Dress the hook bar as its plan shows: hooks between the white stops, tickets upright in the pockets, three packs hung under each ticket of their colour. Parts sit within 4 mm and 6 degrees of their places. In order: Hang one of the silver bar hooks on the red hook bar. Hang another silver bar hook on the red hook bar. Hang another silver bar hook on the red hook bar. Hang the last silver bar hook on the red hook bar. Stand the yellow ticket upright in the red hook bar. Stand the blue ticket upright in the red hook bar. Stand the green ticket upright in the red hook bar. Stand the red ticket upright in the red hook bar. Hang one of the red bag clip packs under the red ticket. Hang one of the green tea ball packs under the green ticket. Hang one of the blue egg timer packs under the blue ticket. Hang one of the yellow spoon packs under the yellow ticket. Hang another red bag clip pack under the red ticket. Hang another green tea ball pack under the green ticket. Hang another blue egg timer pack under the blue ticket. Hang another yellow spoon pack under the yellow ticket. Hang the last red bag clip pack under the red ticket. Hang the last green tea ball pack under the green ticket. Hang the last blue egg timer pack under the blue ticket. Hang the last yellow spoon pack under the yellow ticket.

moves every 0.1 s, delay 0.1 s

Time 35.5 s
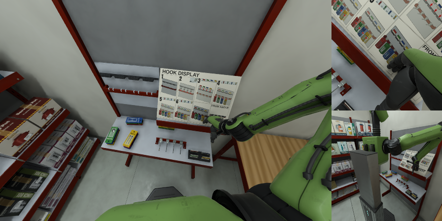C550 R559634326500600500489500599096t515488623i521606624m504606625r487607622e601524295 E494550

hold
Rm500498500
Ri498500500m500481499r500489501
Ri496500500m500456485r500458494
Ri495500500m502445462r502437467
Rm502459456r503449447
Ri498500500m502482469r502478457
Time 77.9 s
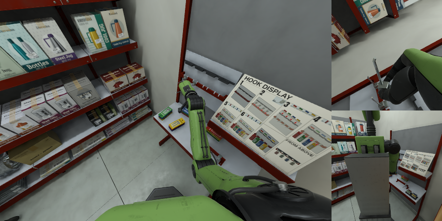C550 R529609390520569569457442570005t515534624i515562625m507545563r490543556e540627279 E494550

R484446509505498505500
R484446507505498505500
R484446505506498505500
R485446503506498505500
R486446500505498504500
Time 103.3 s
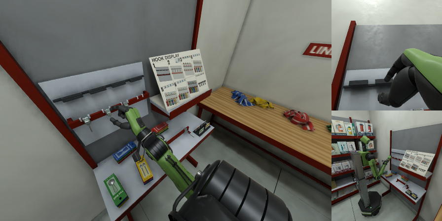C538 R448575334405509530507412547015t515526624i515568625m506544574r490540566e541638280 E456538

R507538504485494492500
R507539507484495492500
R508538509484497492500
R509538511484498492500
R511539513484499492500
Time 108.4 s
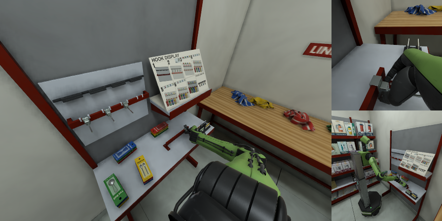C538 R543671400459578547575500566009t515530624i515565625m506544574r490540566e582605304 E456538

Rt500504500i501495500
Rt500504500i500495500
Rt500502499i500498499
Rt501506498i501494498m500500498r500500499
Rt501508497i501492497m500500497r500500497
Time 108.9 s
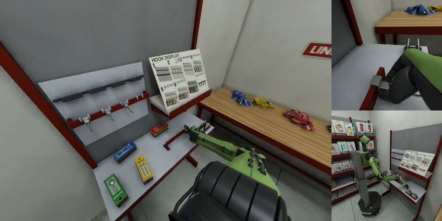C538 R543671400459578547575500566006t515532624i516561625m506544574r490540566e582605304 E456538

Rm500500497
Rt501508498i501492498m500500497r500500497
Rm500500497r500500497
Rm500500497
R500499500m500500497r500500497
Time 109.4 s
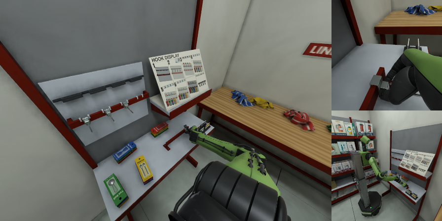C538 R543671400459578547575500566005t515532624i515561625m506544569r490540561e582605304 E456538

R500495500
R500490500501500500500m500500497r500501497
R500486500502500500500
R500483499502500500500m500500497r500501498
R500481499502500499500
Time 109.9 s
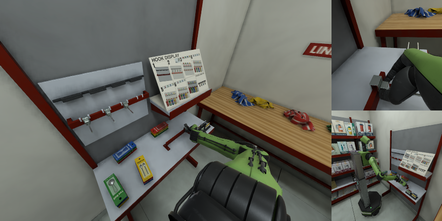C538 R544665400459577549575498566005t515532624i515561625m507544565r490541557e585601305 E456538

R501479500502500498500m500501497r500501499
R504478500502502496500
R507479499502503494500
R514483497501505489500
R522486495500508485500
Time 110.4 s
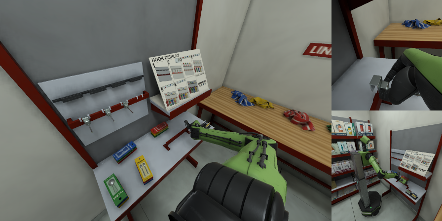C538 R549654400473580554578486561006t515532624i515561625m507545562r490542556e589590310 E456538

R527490492499510483500
R530493490497511481500
R531495488495512481500
R530495485494513481500
R529495482492513482500
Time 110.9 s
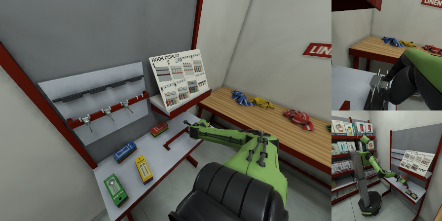C538 R565651394508586550580464548006t515532624i515561625m507545562r490542556e588589310 E456538

R527495480491513483500
R524496479490513484500
R521496478489512486500
R517497479490511488500
R513497481491509491500
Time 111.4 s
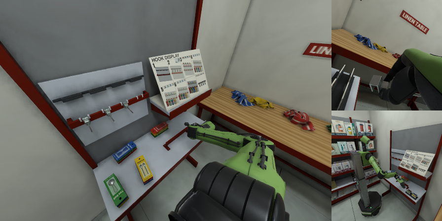C538 R579649382543586527578450537006t515532624i515561625m507545562r490542556e587594309 E456538

R509498485493507493500
R505499490495505496500
R503499495497502498500
hold
hold
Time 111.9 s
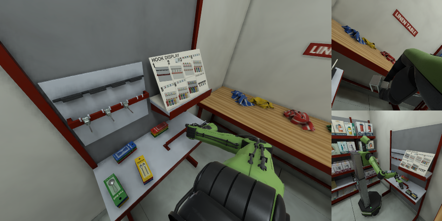C538 R581649378549585519577448536006t515532624i515561625m507545562r490542556e586596309 E456538

hold
B498500503
B493500511
B486500523
R500499499 B479499536
R499499499 B472499547
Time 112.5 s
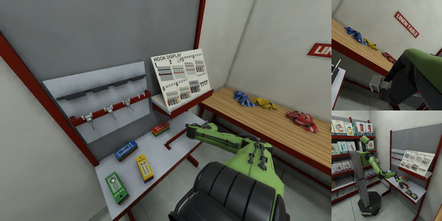C538 R581649377549585519577448537006t515532624i515561625m507545562r490542556e585595309 E456538

B466498556
B461498565
B458497571
R500499500 B454497576
R499499500 B453496578
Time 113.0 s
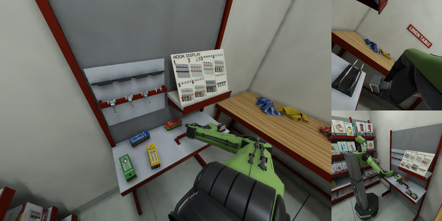C538 R581649378549585519577448537006t515532624i515561625m507545562r490542556e585596309 E456538

Rt500508498i502491497r500501500 B452496580
B453496578
B454497573
B457497568
B461497563
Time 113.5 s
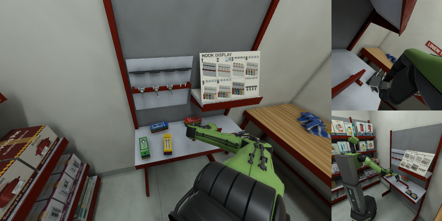C538 R581648378549585519577448537006t514532624i516560625m507545562r490543556e585596309 E456538

Ri500493498 B467498556
R500501501 B473498544
B479499533
B486499521
R500500500 B494499510
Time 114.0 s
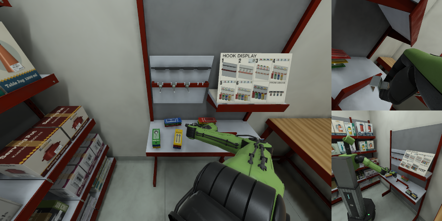C538 R581649378549585519577448537006t514532624i515561625m507545562r490543556e586596309 E456538

R500500500
hold
hold
hold
hold
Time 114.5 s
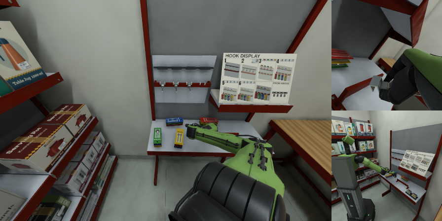C538 R581649378549585519577448537006t514532624i515561625m507545562r490543556e586596308 E456538

R498497503501500500500
R495493507502500501500
R491486514504500502500
R487479521506500503500
R485472526508500504500
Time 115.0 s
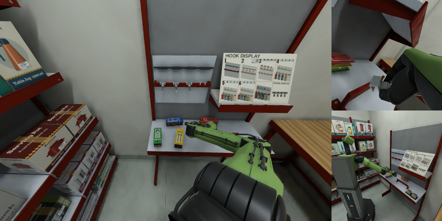C538 R578645382547585522578448534006t514532624i515561625m507545562r490543556e584595311 E456538

R483467528509501505500
R484462529510501506500
R486459529510501506500
R488457528510502506500
R490457525510502506500
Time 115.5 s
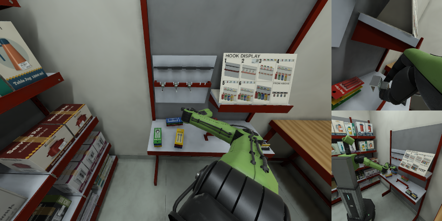C538 R570626398539585536584451524006t514532624i515561625m507545562r490543556e578591320 E456538

R491455524511502507500
R493453523511502507500t502509498
R496452521510503508500
R498453519510503508500
R499453518510503509500
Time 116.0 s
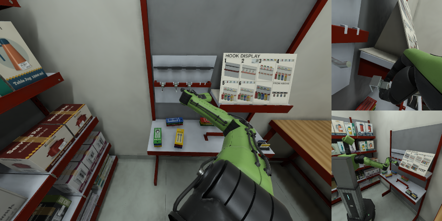C538 R566601411530582549591460511006t515532624i515561625m507545562r490543556e573585327 E456538

R501454516510503510500
R502456516510503511500
R503459516510503513500
R504464517509503514500
R503472518508502514500
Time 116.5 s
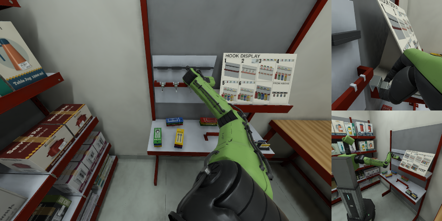C538 R566578420516577562598480500006t515532624i515561625m507545562r490543556e566578333 E456538

R501485517505501513500
R499497516502501512500
R497505512500500508500
R497508507499500505500
R498506503
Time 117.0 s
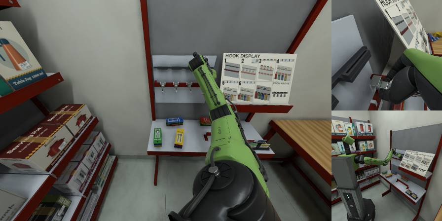C538 R566574428501576565600500498006t515532624i515561625m507545562r490543556e559576337 E456538

hold
hold
hold
hold
R500502500
R500505501499500499500
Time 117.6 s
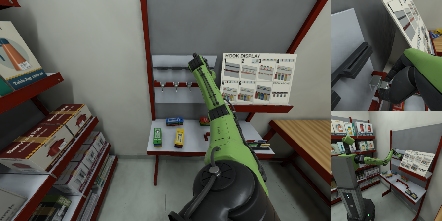C538 R566575429500576565600502498006t515532624i515561625m507545562r490543556e559577337 E456538

R500507501498499499500
R499508501
R499507502
R500505502
R500505501
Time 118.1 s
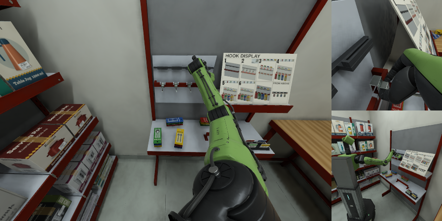C538 R566579430500577563600501499006t515532624i515561625m507545562r490543556e559578337 E456538

R499506500499500500500
R499509500
R500510500499501499500
R500510500
R500509500
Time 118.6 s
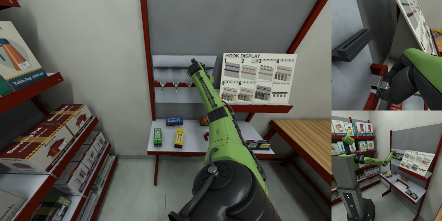C538 R566583430502578562600500498006t515532624i515561625m507545562r490543556e559580337 E456538

R499507499
R499505499
R499502500500500500500
hold
hold
Rt500504499i500496499
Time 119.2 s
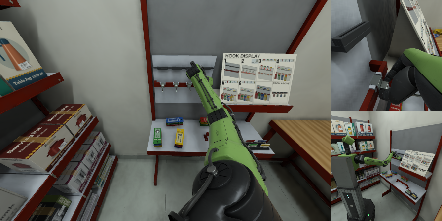C538 R565586430502578562600499498007t515532624i515562626m507545562r490543556e559581337 E456538

Rt500499500i500499500
Rt500498500i500501500
Rt500497500i500503500
Rt500497500i500504500
Rt500496500i499505500m500500502r500499502
R500500499m500497504r500498506
Ri500502500m500499505r500497507
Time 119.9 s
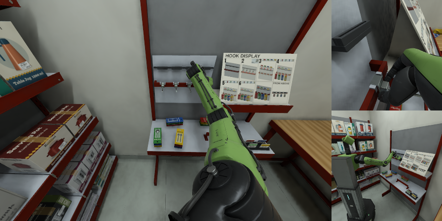C538 R565586430502578562600499497014t515527625i515567626m507545564r490542558e559581336 E456538

Rm500499507r500498506
Rm500500506r500499504
R500497498t500499500m500501504
R500493495500501499500m500500502r500500502
R499487490m499500502
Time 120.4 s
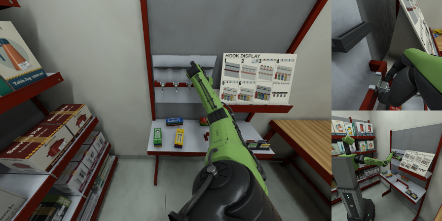C538 R565585429503578562600499497015t515526624i515568626m507544572r490540565e559580336 E456538

R499482486499502499500
R498475485501501498500t500492500i500507500m500500502
R496467487505499497500t501484500i500516500
R495461492510496495500t500479500i499521500m500500501
R496457497514495494500i500515500
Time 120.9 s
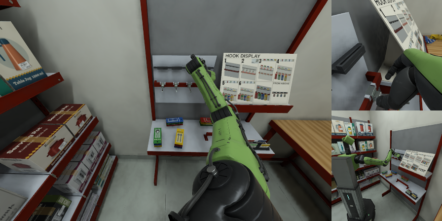C538 R564570423506573568600494497036t515512625i515583626m506543574r490540566e563577336 E456538

R498455501517494493500
R499454504519493492500
R501454505519493492500
R504453505519494492500
R509453505518495492500
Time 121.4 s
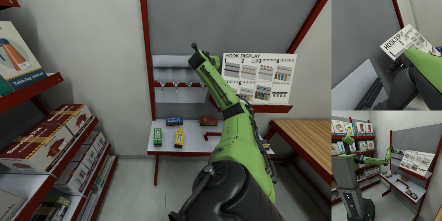C538 R565544426506546589598479504048t515503624i515590626m506543574r490540566e573569332 E456538

R514453504517496491500
R519454504515498492500
R523456503513500493500
R525461502511502494500
R524468501508503495500
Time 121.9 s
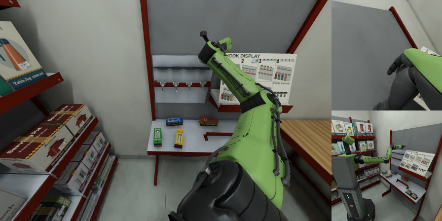C538 R577518428509519598593464498048t515503624i515590626m506543574r490540566e583553326 E456538

R520475500506503496500
R514482499504502498500
R508490499502502499500
R504496500
R501499500
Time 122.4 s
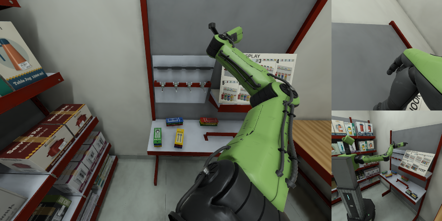C538 R582511428513514598592462494048t515503624i515590626m506543574r490540566e585546324 E456538

R500500500500500500500
hold
R498500500 B500500496
B500500487
R500499499 B500500473
B500500459
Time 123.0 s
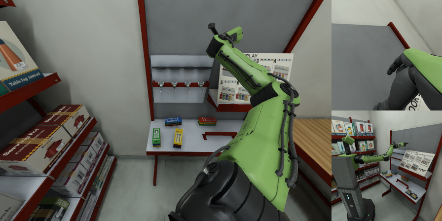C538 R582511428513514598592461494048t515503624i515590626m506543574r490540566e585546323 E456538

R503499499 B500500447
B500500437
R501499499 B500500430
B499500426
B499500425
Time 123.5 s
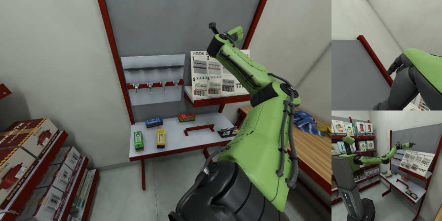C538 R583511428513514598592462494048t515503624i515590626m506543574r490540566e582546326 E456538

R501500499 B499500426
B499500430
B499500437
R498500499 B499500446
B499500457
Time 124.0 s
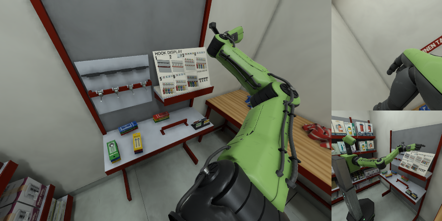C538 R583511428513514598592462494048t515503624i515590626m506543574r490540566e584547324 E456538

R498500500 B499500471
R498500500 B499500485
R496500500 B504499495
B516499496
R498500501 B532500495
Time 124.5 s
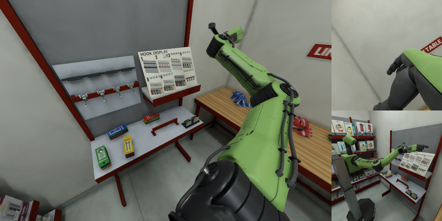C538 R582511428512514598592462494048t515503624i515590626m506543574r490540566e584546325 E456538

B545500499
B552500497
B553500495
B548501496
B536501498
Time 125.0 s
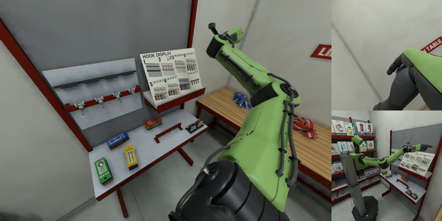C538 R582512428513514598592461494048t515503624i515590626m506543574r490540566e585546323 E456538

B520501500
hold
hold
hold
hold
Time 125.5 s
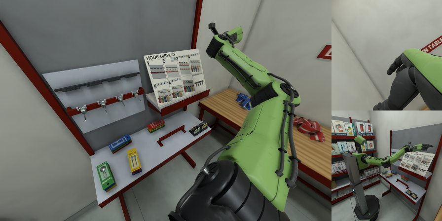C538 R582511428513514598592462494048t515503624i515590626m506543574r490540566e584546324 E456538

hold
hold
hold
hold
hold
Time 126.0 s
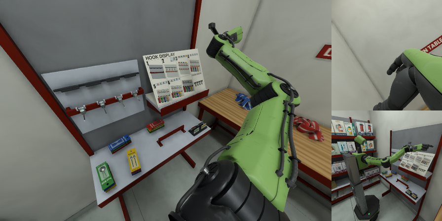C538 R582511428512514598592462494048t515503624i515590626m506543574r490540566e584546324 E456538

hold
R501504502499500500500 B500500500
R503509504498501500500
R507519509497501500500
R510528513495502500500
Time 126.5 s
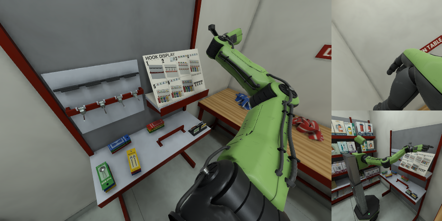C538 R584516430514517598592462494048t515503624i515590626m506543574r490540566e584548324 E456538

R512537516494502500500
R514543517493502500500
R515547516492502499500
R516549514492502499500
R516549512493501499500
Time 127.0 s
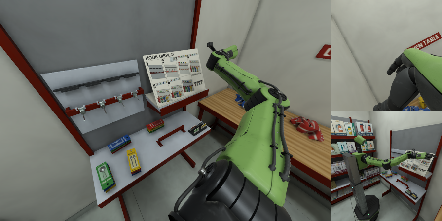C538 R591539438517529594591460496048t515503624i515590626m506543574r490540566e583554326 E456538

R515550510493501500500
R515551508492500500500
R514551506492500499500
R513551503493499499500
R512552501493499500500
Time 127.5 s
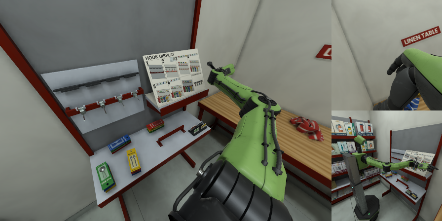C538 R599567442517541590591458502048t515503624i515590626m506543574r490540566e582562326 E456538

R511553500492498500500
R510553498493497500500
R508552497493496501500
R507552495493495501500
R504552493493495502500
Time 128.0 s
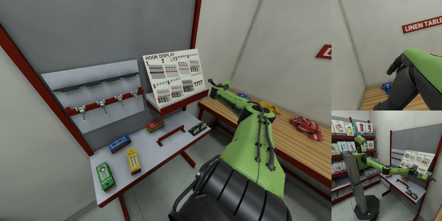C538 R604596441511552585591460513048t515503624i515590626m506543574r490540566e583571324 E456538

R502553491493494503500
R499553489493493503500
R498551487493493504500
R495551486493493505500
R492550485493492505500
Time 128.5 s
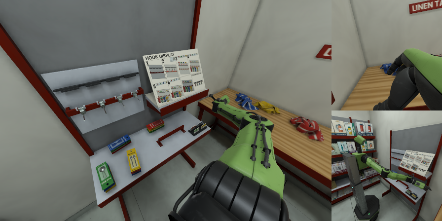C538 R603624434497563578591468528048t515503624i515590626m506543574r490540566e584579320 E456538

R490550482493491506500
R489548480493491507500
R487547479494491508500
R485545477494492508500
R484542476494492509500
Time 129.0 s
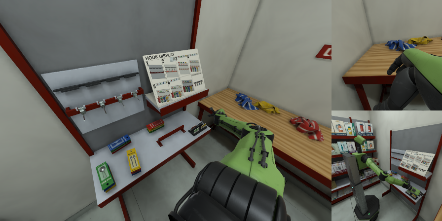C538 R596649424477570568588485546048t515503624i515590626m506543574r490540566e586587314 E456538

R484538476494492509500
R485531478495493508500
R486525481496494506500
R489516486497496505500
R492511490498497504500
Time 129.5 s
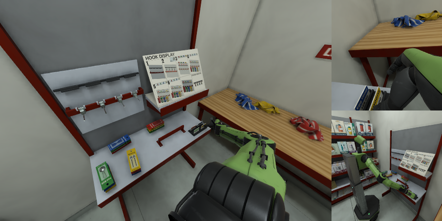C538 R588665413460571558583500556048t515503624i515590626m506543574r490540566e587593309 E456538

R496505495
hold
hold
hold
R498502503501500500500
R496506506
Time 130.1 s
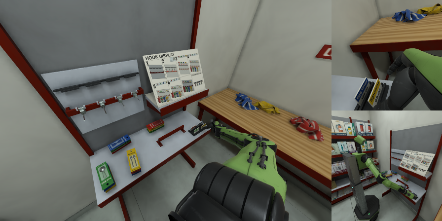C538 R587666412458571557582502557048t515503624i515590626m506543574r490540566e587594309 E456538

R494510509502499500500
R492511510502499500500
R493510509502500500500
R495508507
R496506505
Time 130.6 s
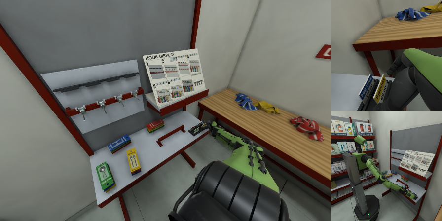C538 R584671416458569559581500558048t515503624i515590626m506543574r490540566e578603310 E456538

R497504504
R498502503
R499501501500500500500
hold
Rt501504500i500498500
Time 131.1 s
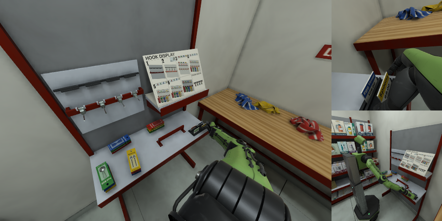C538 R583673418458568560582499558048t515503624i515590626m506543574r490540566e575605312 E456538

Ri500497500
Rt500504500
Rt500504500i500497500
Rt500504500
R500499500t500504500i500497500
Rt500504500i500497500
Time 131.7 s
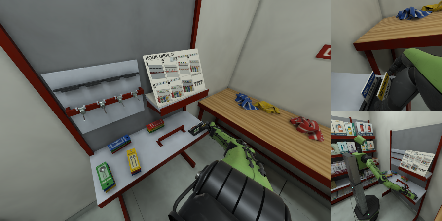C538 R583673418458568560582499558039t515510624i515585626m506543574r490540566e575605312 E456538

Rt500504500
Ri500497500
Rt500499500i500501500
Rt500503500i500496500m500500499r500500499
Rt500506499i500494499m500500497r500500497
hold
Rt500508499i500493499m500500497r500500497
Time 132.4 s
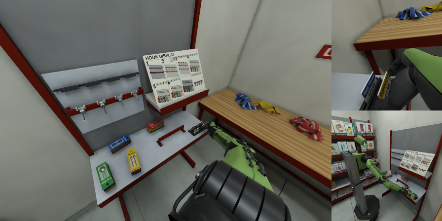C538 R583673418458568560582499558035t515513624i515582625m506543572r490540564e576605311 E456538

Rm500500497r500500497
Ri500492500m500500497
Ri501492500m500500497r500500497
Rt501506500i501494500
Rt500502500i500498500m500500501r500500501
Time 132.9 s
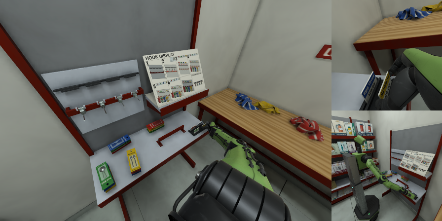C538 R583673418458568560582499558034t515513624i515582625m506543568r490540560e576605311 E456538

Rt500499500i500501500
Rt500498500i500503500
Rt500497500i500503500
Rt500496500i500504500
Rt500492500i500506500m500500503r500500502
